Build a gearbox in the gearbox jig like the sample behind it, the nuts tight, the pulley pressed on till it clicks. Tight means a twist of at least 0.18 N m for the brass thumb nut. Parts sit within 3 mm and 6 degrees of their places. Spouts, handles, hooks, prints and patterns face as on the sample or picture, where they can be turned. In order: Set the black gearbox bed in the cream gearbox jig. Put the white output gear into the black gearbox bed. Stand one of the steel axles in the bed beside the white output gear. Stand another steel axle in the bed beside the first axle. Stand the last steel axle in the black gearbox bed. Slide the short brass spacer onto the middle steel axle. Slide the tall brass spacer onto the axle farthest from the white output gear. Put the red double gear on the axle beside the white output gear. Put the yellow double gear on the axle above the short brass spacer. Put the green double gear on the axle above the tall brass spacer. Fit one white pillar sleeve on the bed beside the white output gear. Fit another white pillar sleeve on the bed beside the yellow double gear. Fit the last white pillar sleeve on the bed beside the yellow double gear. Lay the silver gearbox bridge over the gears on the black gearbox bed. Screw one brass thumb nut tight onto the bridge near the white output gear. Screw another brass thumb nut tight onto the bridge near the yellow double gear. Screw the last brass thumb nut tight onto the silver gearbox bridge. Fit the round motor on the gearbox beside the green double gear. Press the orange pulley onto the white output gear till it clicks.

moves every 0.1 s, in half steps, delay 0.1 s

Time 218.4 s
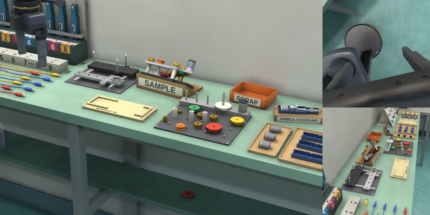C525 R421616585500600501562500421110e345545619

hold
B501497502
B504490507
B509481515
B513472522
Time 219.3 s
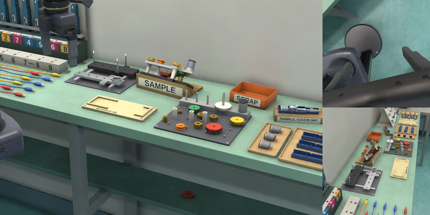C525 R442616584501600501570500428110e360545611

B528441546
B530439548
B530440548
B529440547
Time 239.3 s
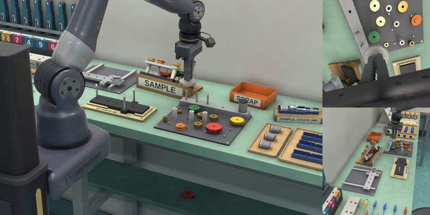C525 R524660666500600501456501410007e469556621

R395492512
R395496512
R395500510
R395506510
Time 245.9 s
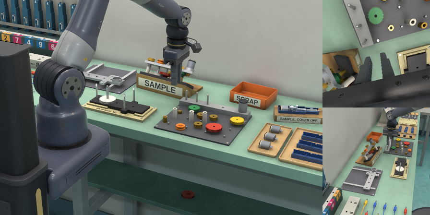C525 R520670677500600502456501410021e470559629

R535518499
R515512500
R504506499
hold
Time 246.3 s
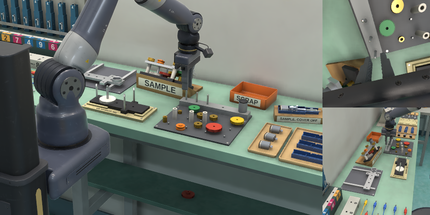C525 R527673677500600502456501410021e477564631

R499500498
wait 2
R498504501
R498510501501500502500
R498526501
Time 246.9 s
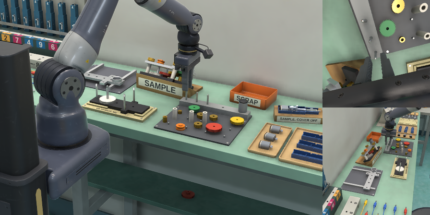C525 R527674677500600502456501410021e477564632

R500538500
R499530498
R499512498
hold
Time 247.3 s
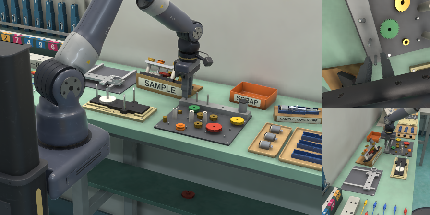C525 R527681677499600502456501410021e480567634

hold
R498498499500500500479
hold
hold
hold
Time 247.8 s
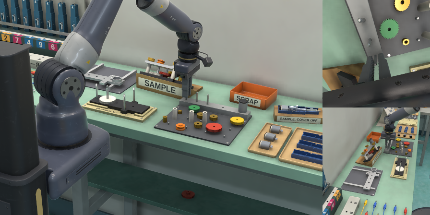C525 R527681677499600502456501410008e480567634

hold
hold
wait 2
R499476496
R497450497
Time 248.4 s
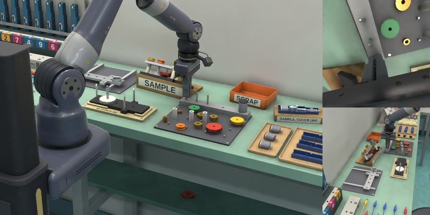C525 R527681678499600502456502410004e480567634

R486422495
R472408495
R448412491
R427424489
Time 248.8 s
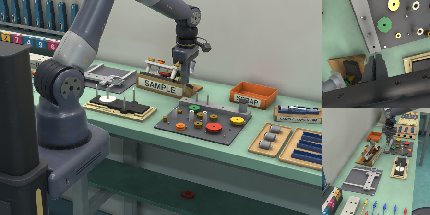C525 R524666677499600502456501410004e473560629

R409450487500502500500
R396470485
R392492484
R392506486
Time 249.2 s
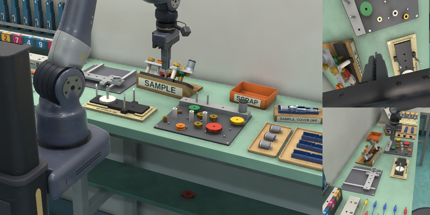C525 R506654674500600502456502410004e458551620

R397522487
R401534486
R405548486
R416558488
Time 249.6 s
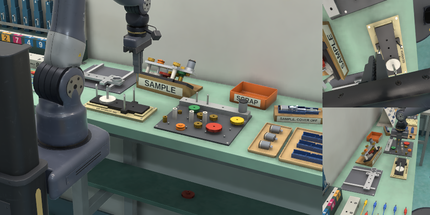C525 R483659671500600502455501410004e447548614

R440560492
R464554495
R482538496
R493524498
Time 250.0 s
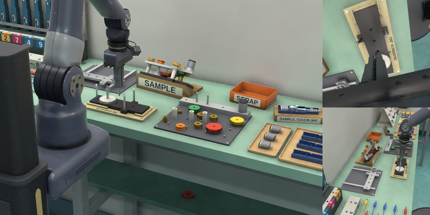C525 R469671669500600501455501411004e446548618

hold
hold
hold
R500502500
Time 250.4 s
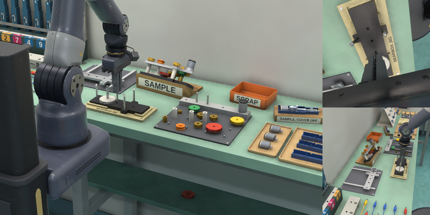C525 R468674669499600502455501411004e447549620

R500506500
R498510501
R498510499
R499508498
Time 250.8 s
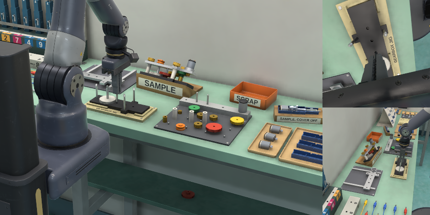C525 R468676669499600502455501411004e447550622

R500506500
R500506500
R500508500
R501512498
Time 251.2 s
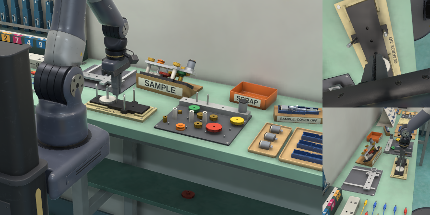C525 R467677669500600502455501411004e447550623

R501518498
R499522498
R502500499
hold
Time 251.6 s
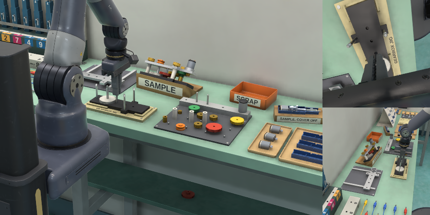C525 R467677669500600502455501411004e448550623

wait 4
R499500498
hold
R499502498
hold
R499506498
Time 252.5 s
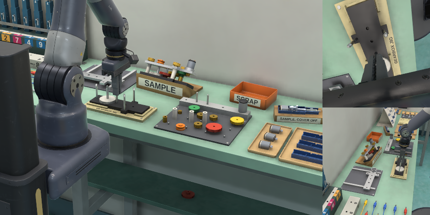C525 R468677669500600502455501411004e448550623

R499510498
R499514498
R499520498
R499524498
R501500502500500500500
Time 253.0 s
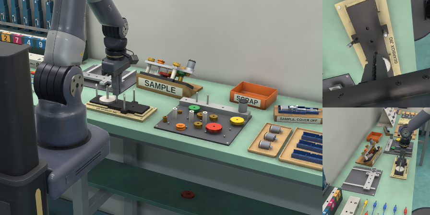C525 R468677669500600502455502411004e448550623

R500500500
hold
hold
hold
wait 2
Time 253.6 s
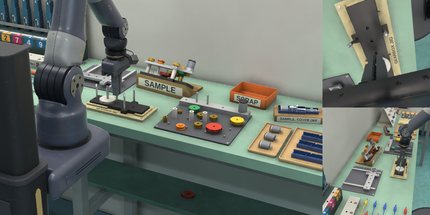C525 R468677669500600502455502411004e447550623

R499500498
R499504498
R501506498
R501506498498498501500
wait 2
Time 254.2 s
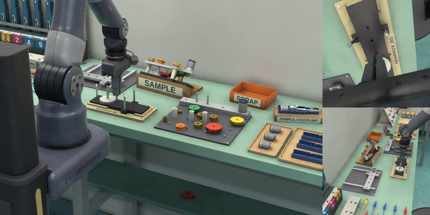C525 R468677669500600502456502410004e448550623

hold
R501506496
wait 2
R499504496
hold
R499504498
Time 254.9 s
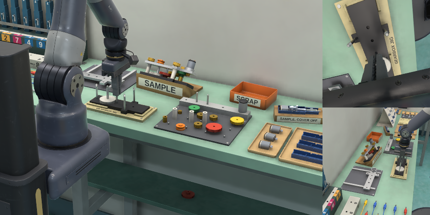C525 R467677669500600502456502410004e448550623

R500506500
R501506498
R502504499
hold
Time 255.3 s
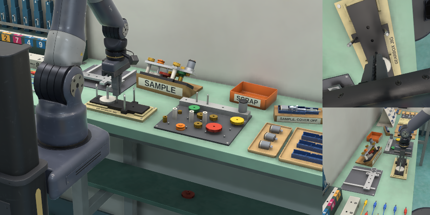C525 R468677669500600502456501410004e448550624

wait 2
R500506500
hold
R504504499
R503504497
